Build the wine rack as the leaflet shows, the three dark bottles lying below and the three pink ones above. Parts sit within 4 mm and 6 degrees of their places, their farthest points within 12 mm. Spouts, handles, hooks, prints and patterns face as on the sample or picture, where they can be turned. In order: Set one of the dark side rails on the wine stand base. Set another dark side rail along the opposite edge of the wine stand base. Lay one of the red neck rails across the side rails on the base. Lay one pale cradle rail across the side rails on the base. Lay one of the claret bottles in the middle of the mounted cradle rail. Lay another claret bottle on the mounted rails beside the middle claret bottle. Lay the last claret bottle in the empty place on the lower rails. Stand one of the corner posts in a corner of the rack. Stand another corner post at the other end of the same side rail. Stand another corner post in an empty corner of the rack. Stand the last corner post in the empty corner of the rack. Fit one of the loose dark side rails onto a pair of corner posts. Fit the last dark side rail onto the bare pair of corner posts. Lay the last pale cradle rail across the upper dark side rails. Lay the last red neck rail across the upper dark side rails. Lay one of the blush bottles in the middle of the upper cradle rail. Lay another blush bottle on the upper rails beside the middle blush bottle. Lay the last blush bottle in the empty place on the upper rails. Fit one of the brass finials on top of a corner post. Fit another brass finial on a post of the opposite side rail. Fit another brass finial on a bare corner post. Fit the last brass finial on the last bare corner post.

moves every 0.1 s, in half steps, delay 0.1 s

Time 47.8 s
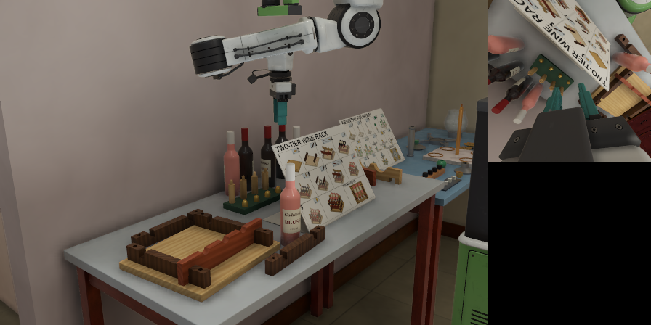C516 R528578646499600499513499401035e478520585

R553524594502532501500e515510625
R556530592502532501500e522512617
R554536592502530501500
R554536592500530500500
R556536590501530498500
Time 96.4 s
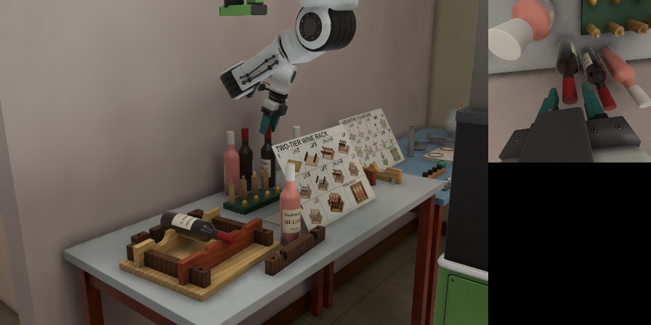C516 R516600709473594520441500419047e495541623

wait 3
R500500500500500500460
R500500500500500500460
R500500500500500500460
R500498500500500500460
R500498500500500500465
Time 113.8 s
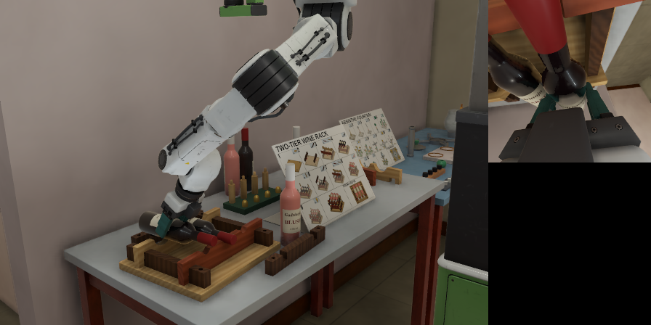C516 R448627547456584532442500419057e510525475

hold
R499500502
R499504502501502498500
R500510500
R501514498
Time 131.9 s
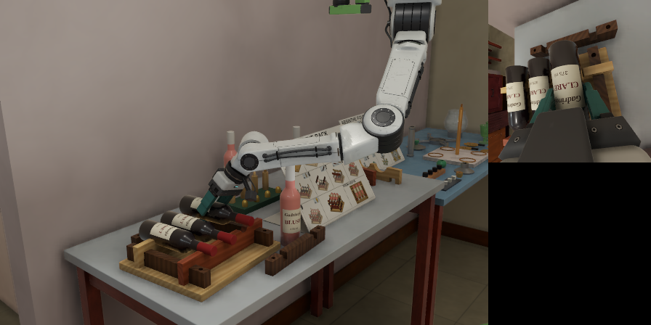C516 R471627578444581515557525579057e583564550

R499506502
R500512500500502500500
R500518500
R502518501
R502514501
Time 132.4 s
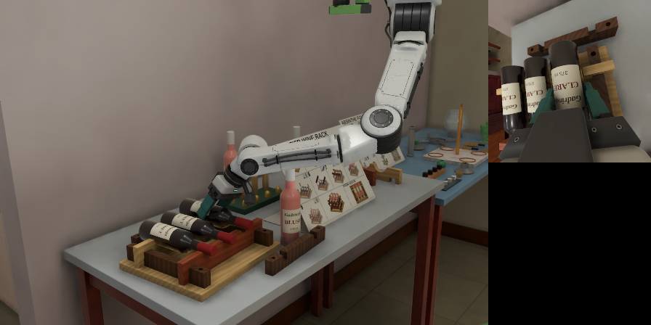C516 R470631578444582516558524578057e582565552

R501510498
hold
R502500501
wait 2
R500502500501500498510
hold
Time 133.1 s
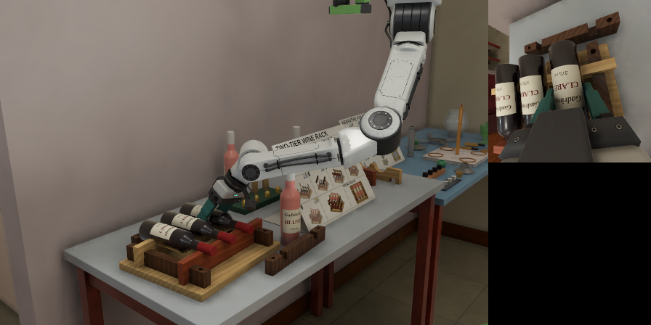C516 R470633578444581515557525578057e582566552

hold
hold
hold
hold
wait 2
R501492503
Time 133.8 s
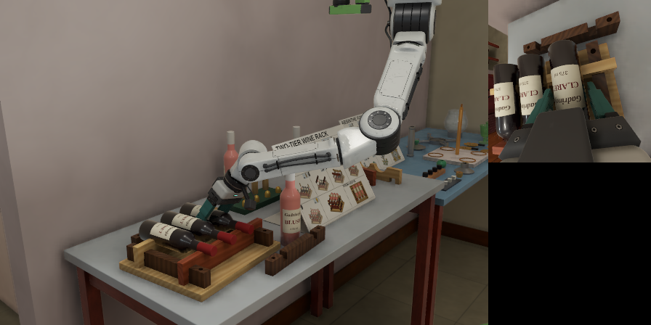C516 R470633578444582515557524578067e582566552

R503482503
R506470506
R506462506
R504466506
R503476505
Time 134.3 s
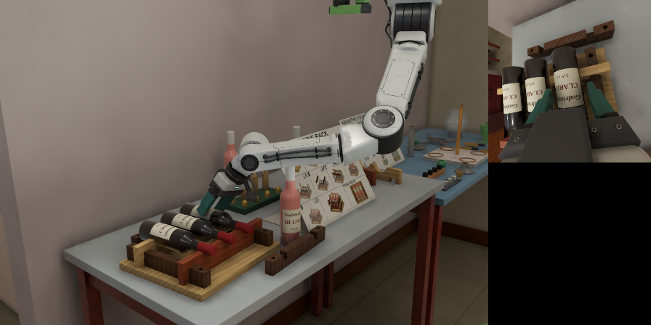C516 R471626579444582515557524578067e583564550

R501488503
hold
R500498500
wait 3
R502490501
R501480503
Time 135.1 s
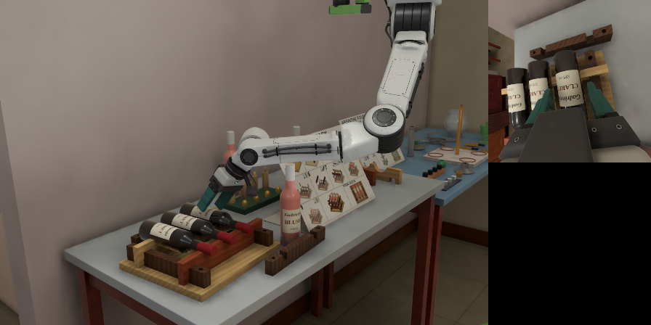C516 R472625580444582515557524578067e583564550

R502470513499500497500e491482489
R504466527498500493500
R509464547496502488500
R512468565494502485500
R514480583494502481500
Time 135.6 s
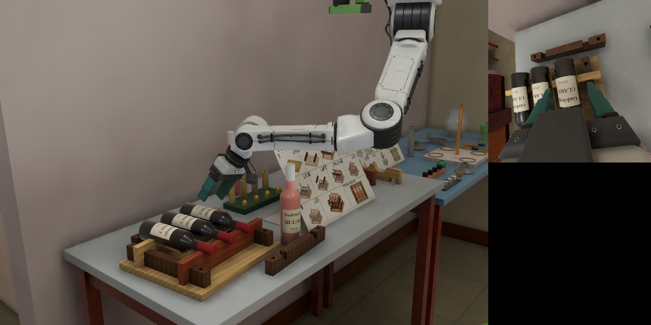C516 R473617587449585514559522577067e578559548

R518492597493502477500
R519502606491504476500
R519504606491504476500e424482548
R519506606492502474500e422480556
R519506606492500474500e425484565
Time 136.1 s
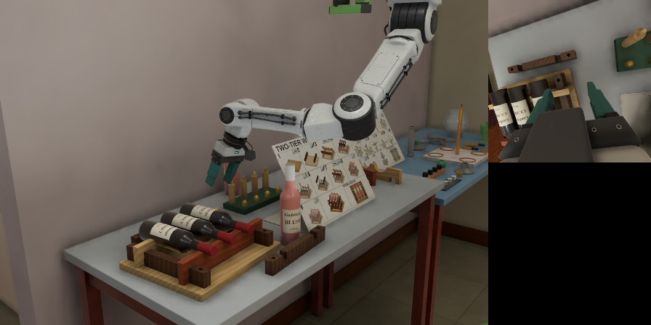C516 R477616613468594509565515575067e560555559

R521506606494500475500e430488576
R520508604494500475500e436488582
R519516599493500477500e443490588
R518520595495500477500e451494589
R516524577496498482500
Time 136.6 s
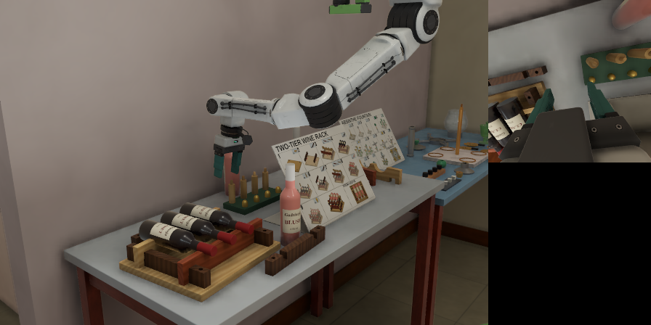C516 R482619640490599502567505574067e544552581

R512524559496498486500
R508520539497500490500
R505516523
R501508509501500498500
hold
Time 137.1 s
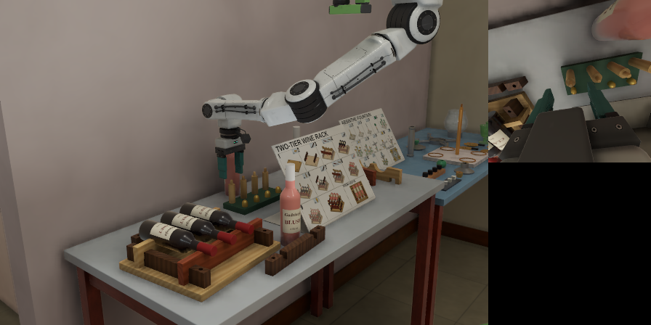C516 R485624651500600500567500575067e540553592

hold
R500500500
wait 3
R500508500500500500472
R501518498
R503534499498500499500
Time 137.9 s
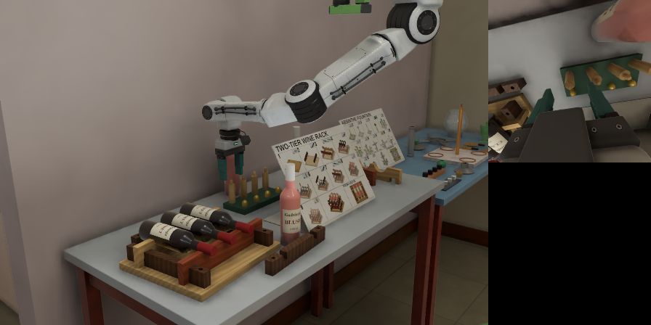C516 R485626651500600500567500575067e541553592

R503544499
R500544500
R500538500
R500526500
R500516500
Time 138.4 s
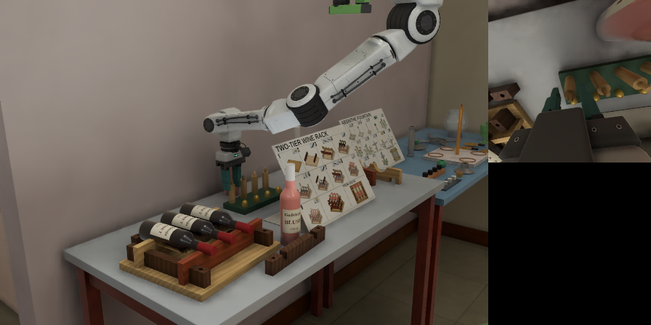C516 R485636651501600499567500575039e542557596

R500506500
hold
hold
hold
R500498500500498500461
hold
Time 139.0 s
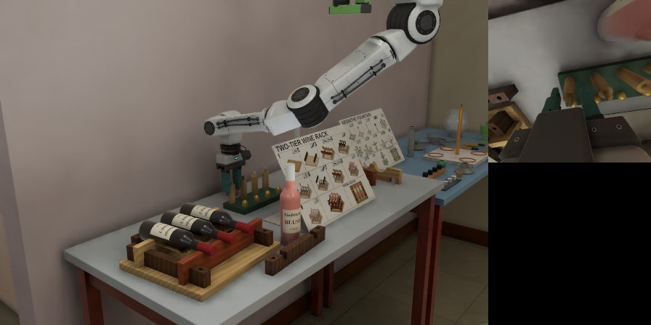C516 R485637651501600499566500575039e542557596

R500500500500500500500
R500500500
hold
hold
hold
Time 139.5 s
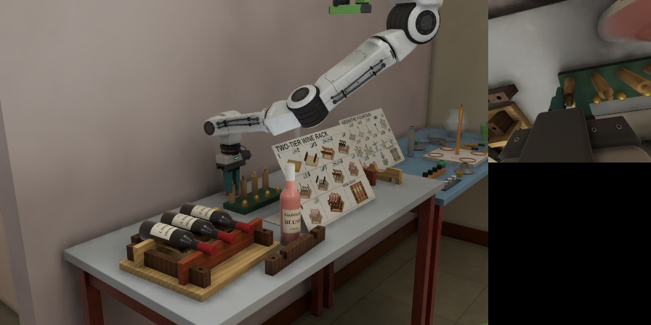C516 R485637651501600499566500575022e542557596

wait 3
R500488500
R500474500
R502456494e493482478
R504442489
R508432471
R514432454500498500500
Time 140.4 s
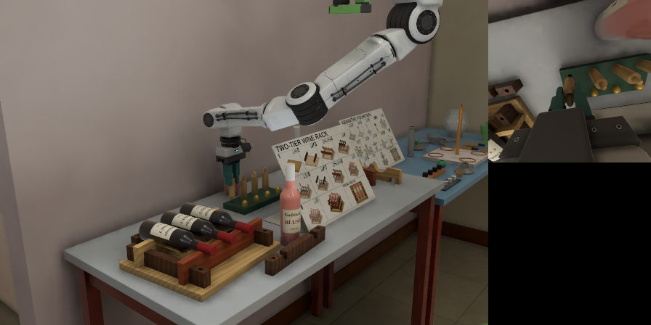C516 R485627650500600499566500575022e541553590

R521440431
R526452416501498498500
R531462403501496498500e540494412
R533470397e547494412
R532476395498496499500e552496416
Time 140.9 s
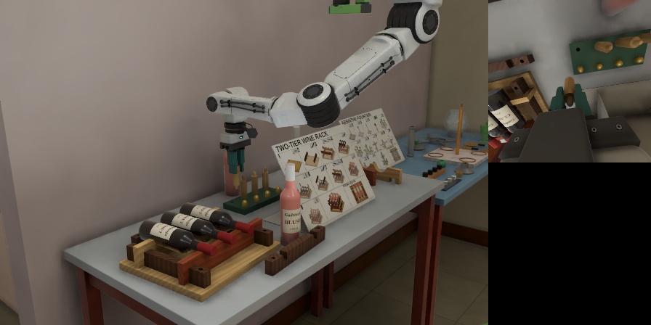C516 R490615632500600500565500576022e548552573

R532478395e555496424
R532478393501496498500e560494428
R534478393e564492431
R534482393500496500500e564492435
R532484395e564490442
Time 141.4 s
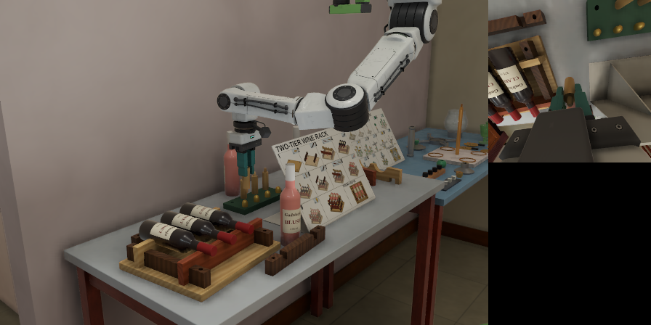C516 R500609602500600500562500578022e567551549

R532492395500496500500e564490448
R531502396
R528520404
R524536417498498499500
R519548437
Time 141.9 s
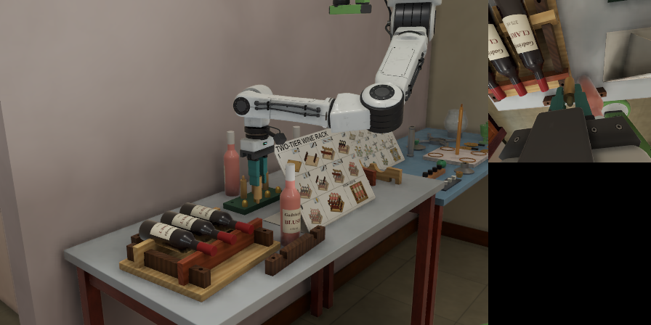C516 R508610575500600500560500580022e583550539

R515548455500498500500
R510538472500498500500
R505528485
R501516496
hold
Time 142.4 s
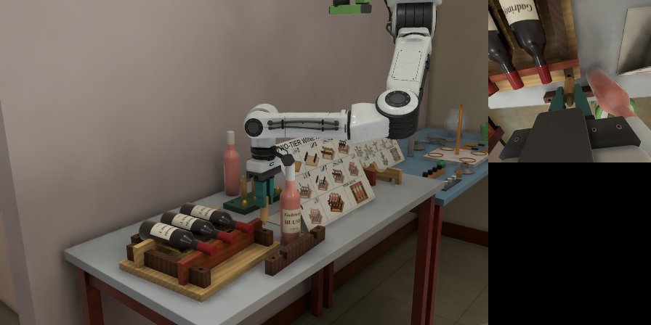C516 R511620567500600500559500581022e588553539

R500498500
hold
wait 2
R500504500
R499510502502500501500
R499516502
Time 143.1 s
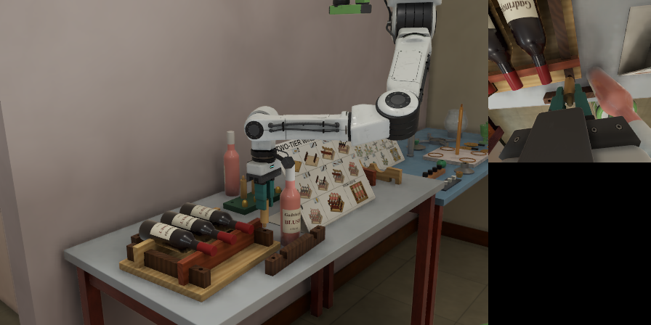C516 R510621567500600500559500581022e588554539

R500518500
R500516500
R500514500
hold
hold
R500508500499500502500
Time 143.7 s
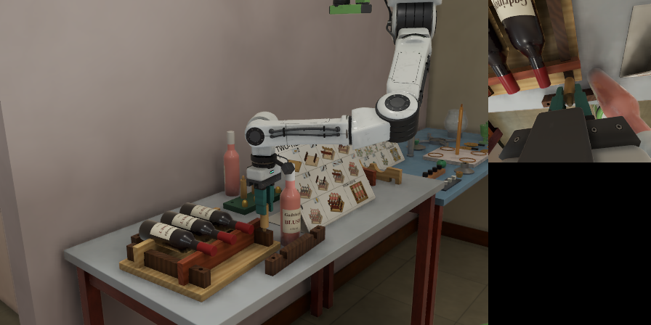C516 R510624567500600501559499581022e588555540

hold
hold
R500518500
R502530501
R502538501
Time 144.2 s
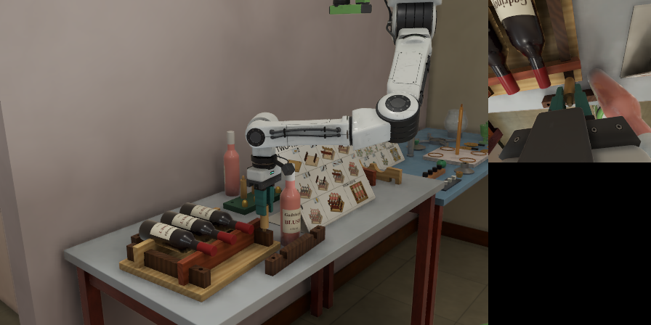C516 R510625567499600501559500581022e589556540

R504540499
R504536499
R503524499
R503514499
R500504500
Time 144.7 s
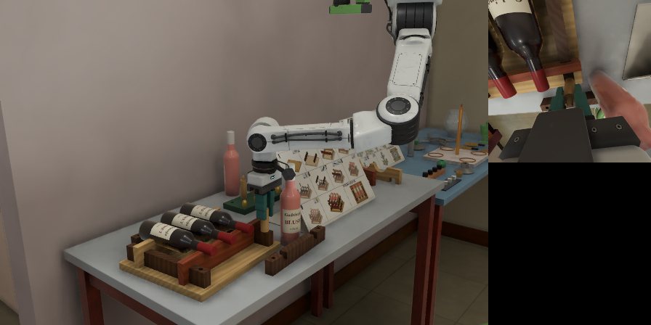C516 R510627567499600501559500581022e589557541

Re497494497
R500502500
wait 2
R501502498500500500512
R500500500
hold
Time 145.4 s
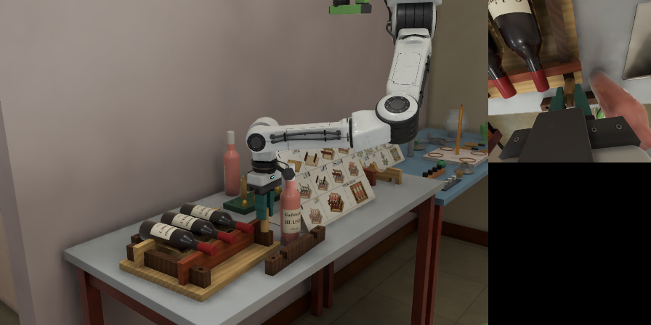C516 R510627567499600501559500581022e589556540

hold
hold
hold
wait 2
R501488498500500500505
R500474500
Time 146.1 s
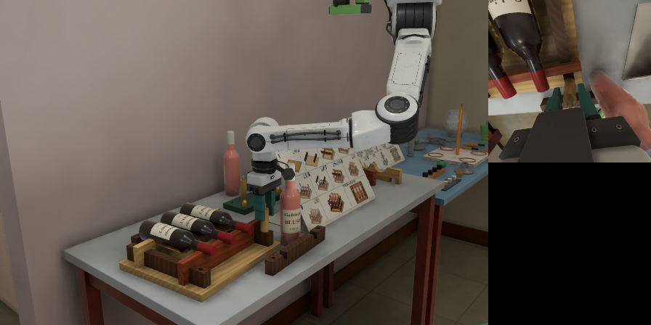C516 R510627567499600501559500581034e588556540

R498454506500502500500
R497438514500504500500
R496426530500510500500
R492422548500516500500
R488430572501524498500
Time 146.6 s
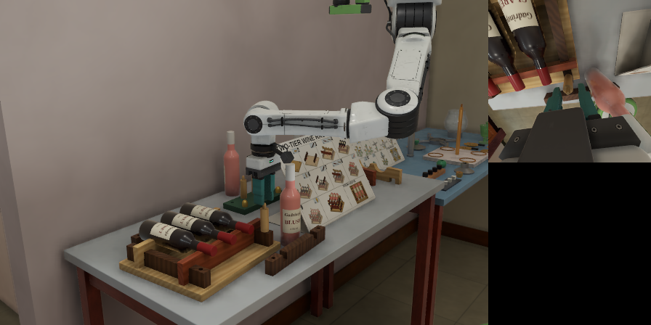C516 R510613571499600501563500578034e585550538

R486440586499530497500e439470511
R486450599498534499500e432472519
R484454604500536500500e430476527
R483458606500536500500
R483460606500536500500
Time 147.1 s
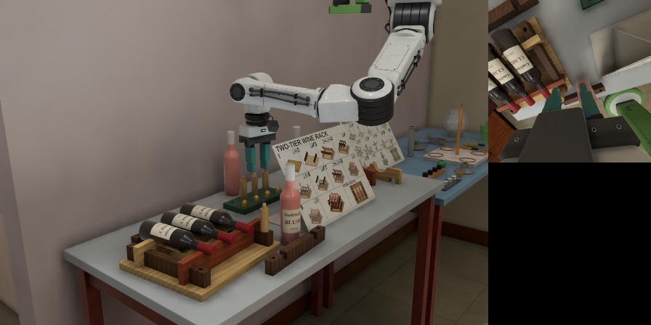C516 R506598595500600500582500557039e568544544

R483468606500536500500
R484480604500536500500
R482502602500536500500
R485522600501534498500
R484544596502532501500e452508568
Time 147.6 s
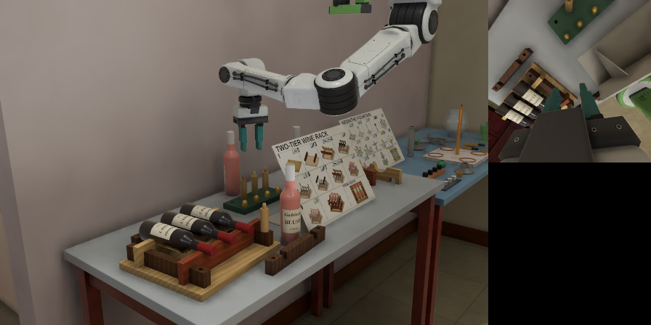C516 R501594622500600499596500527039e550541559

R486558592502530501500
R485568588500530500500
R487570588500530500500
R488572587499530502500
R486570584501528503500
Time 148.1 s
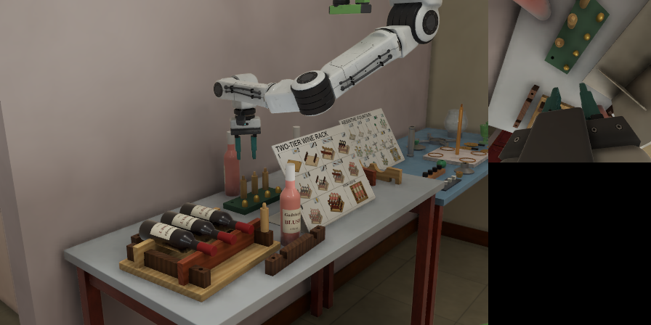C516 R498608644501600499600499503039e542545575

R488562574501526503500
R488550559500520500500
R492534542500514500500
R495522526502510501500
R498512512
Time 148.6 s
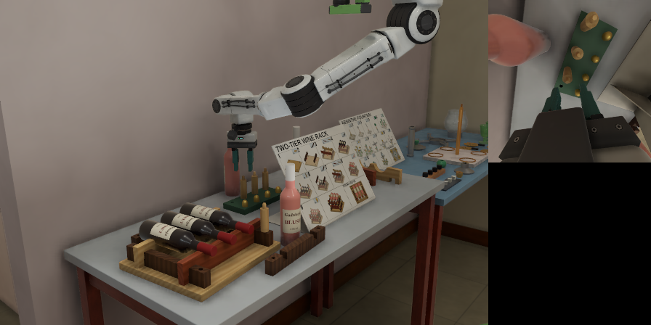C516 R495623662501600499598499481039e538549594

hold
hold
hold
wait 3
R501508498
R501518498499500502500
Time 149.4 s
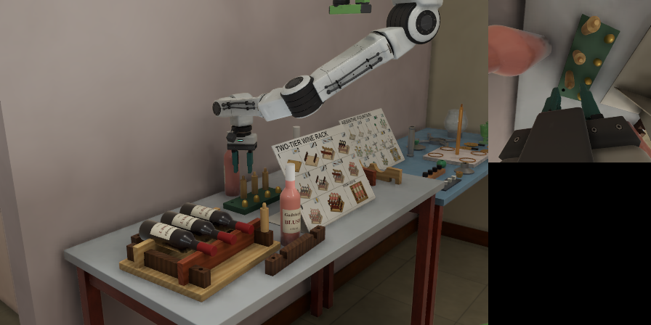C516 R494625663501600500598499480039e538550594

R501532498e501506509
R500542500
R500544500
R500540500
R500526500
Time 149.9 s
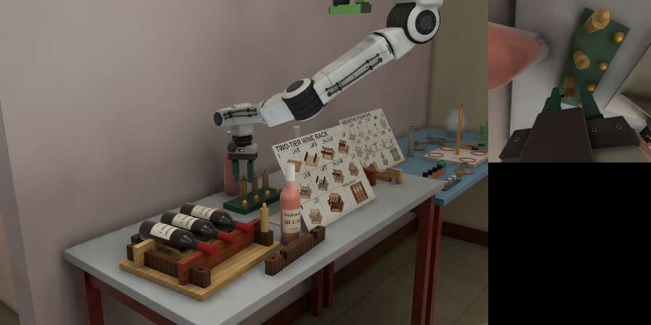C516 R494635662500600499598500480039e539553597

R500516500
hold
hold
hold
R500498500498500499462
hold
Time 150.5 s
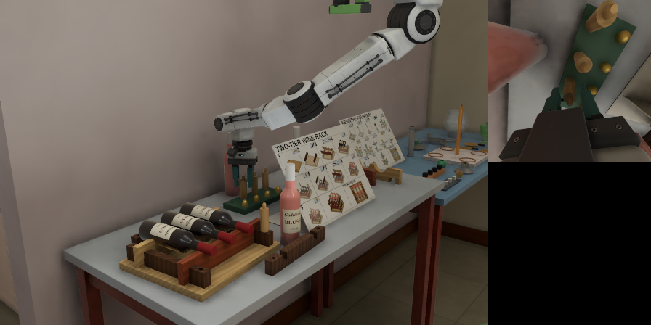C516 R494637662500600499598500480039e540554598

R500500500500500500500
hold
hold
hold
hold
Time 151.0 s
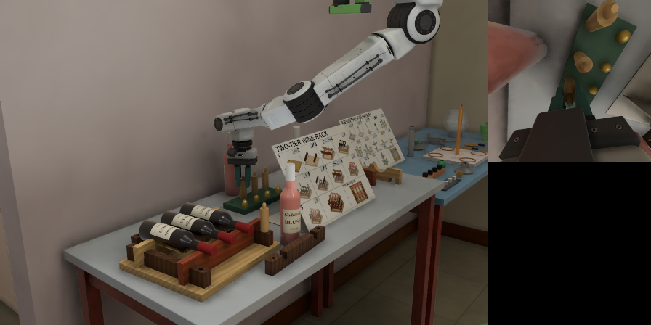C516 R494637662500600499598500480022e540554598

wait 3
R500488500
R500476500
R501456498
R499442496
R494432487500502500500
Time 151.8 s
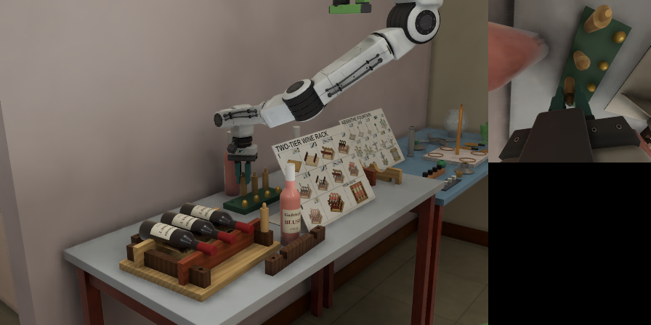C516 R494631662500600499598500480021e539551595

R487430475500506500500e486466468
R477438454500510500500e488464460
R471454437501512498500
R463472422501514498500
R457482409500518500500
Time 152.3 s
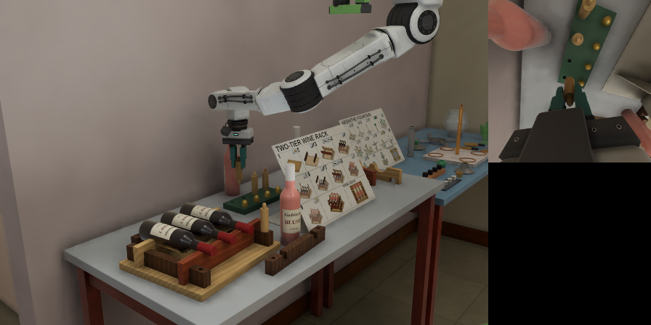C516 R489616651500600499596500473021e537544584

R454488404500518500500
R453490402500518500500
R453490402499520502500e505478461
R453490402499520502500e503476465
R452490404500518500500e503478473
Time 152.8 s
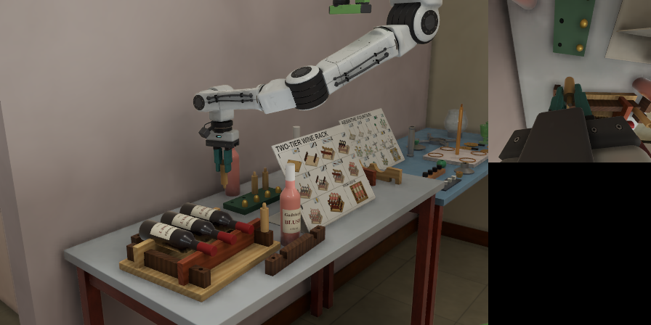C516 R477613626500600499590500457021e540539573

R454494406500518500500
R457502414499518502500
R464514425499516502500
R473524442500512500500
R482530460500508500500
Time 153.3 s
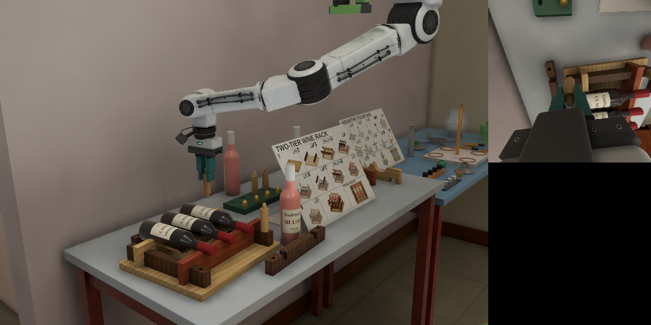C516 R466614604500600500582500443021e540537571

R489528477
R495522490
R498512499
R502506501
R502500501
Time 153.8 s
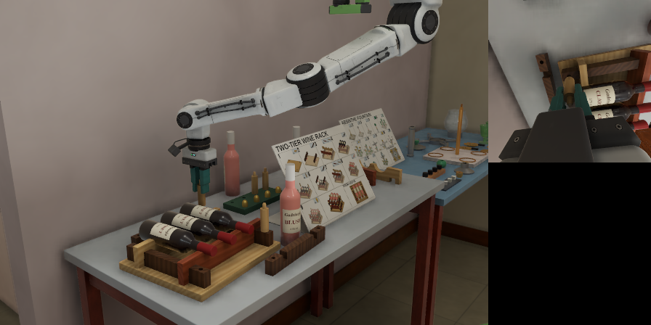C516 R464620600500600500581500441021e540539574

hold
hold
R500502500
R500506500
R500510500501500498500
R500514500
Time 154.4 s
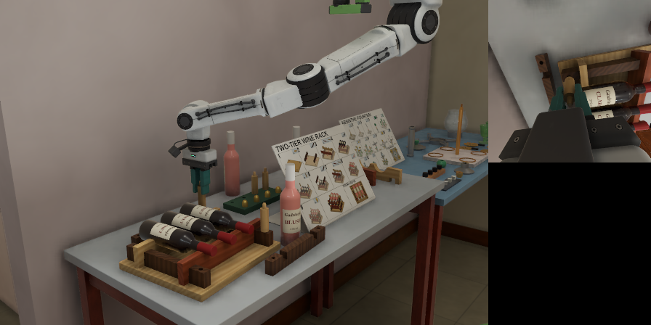C516 R464621600500600500581500441021e540539574

R500516500
R499516502
R499512502
R500510500
R502510501
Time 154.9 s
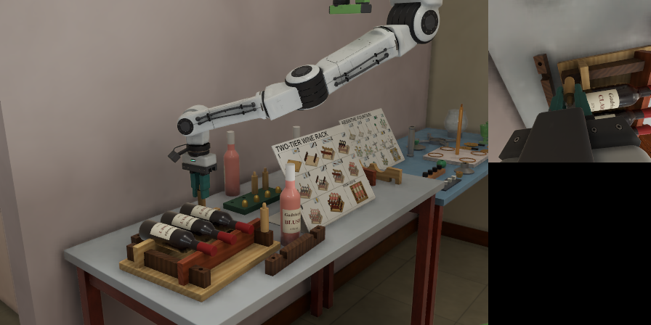C516 R464624600500600500581499442021e539541577

R502510501
hold
hold
R500518500
R500530500
R503538499
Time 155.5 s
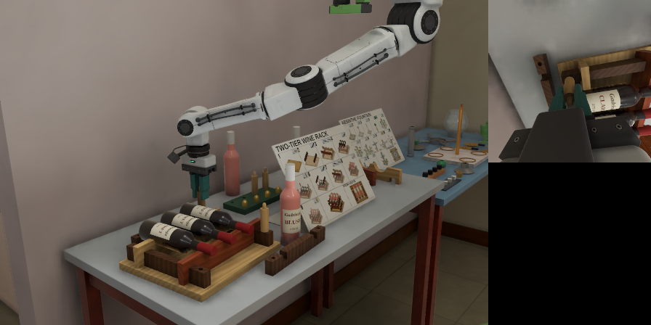C516 R464626600501600500581499442022e539541578

R504540501
R504534499
R504526499
R502516501
R502508501
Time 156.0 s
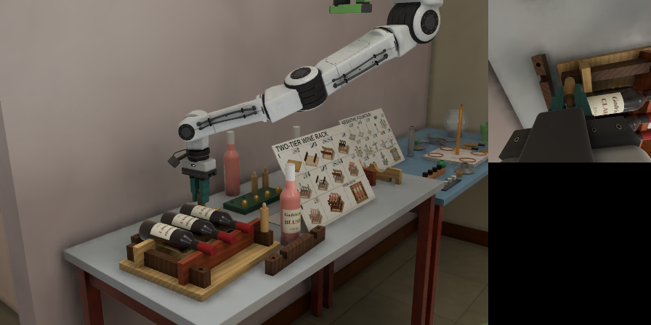C516 R464628600500600500581500442022e539542579

R502506501
hold
hold
R500502500500502500512
R500500500
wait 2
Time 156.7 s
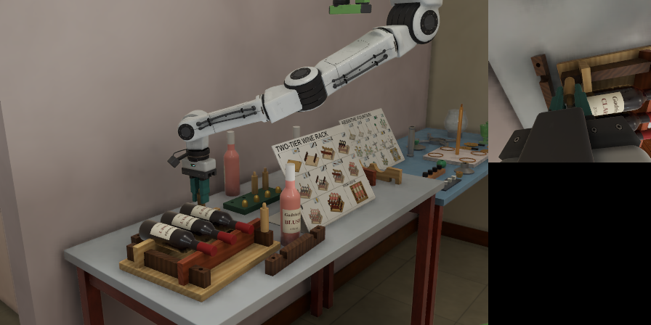C516 R464627600501600500581499441022e539542579

hold
hold
hold
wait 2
R500472500e499484483
R500446500e499474472
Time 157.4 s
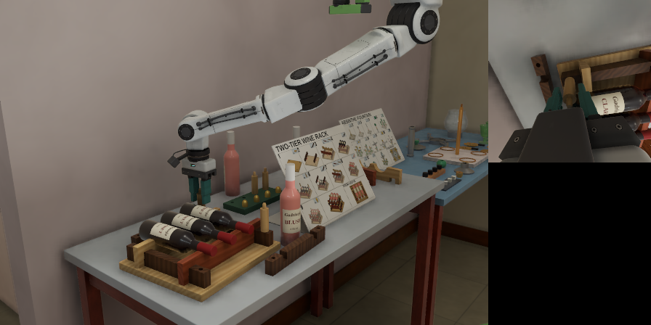C516 R464627600501600500581500441034e539541578

R498434499502498501500e500470468
R498442499
R498464499
hold
hold
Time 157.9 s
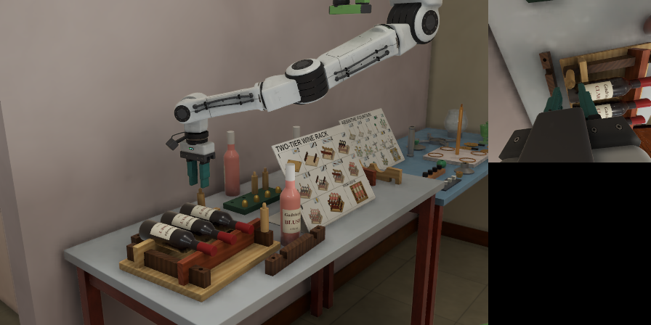C516 R463614600500600501581500441034e539536572

R501500503
hold
R500500500500500500466
hold
hold
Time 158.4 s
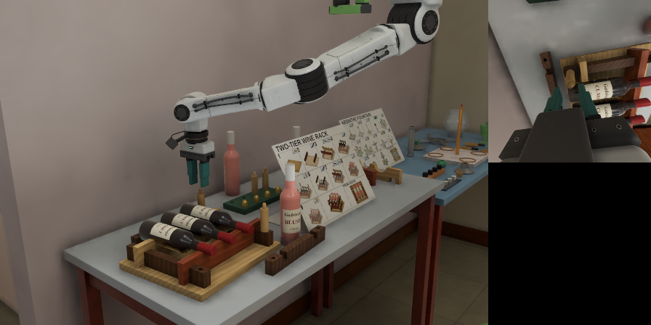C516 R463614600500600501581500441033e539536573

hold
hold
hold
hold
hold
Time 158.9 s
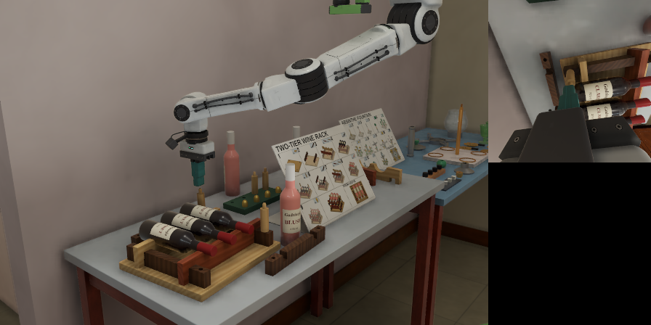C516 R463614600500600501581500441000e539536573

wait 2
R502500501
R502504501
R500506500
R500508500
R500508500
R500510500
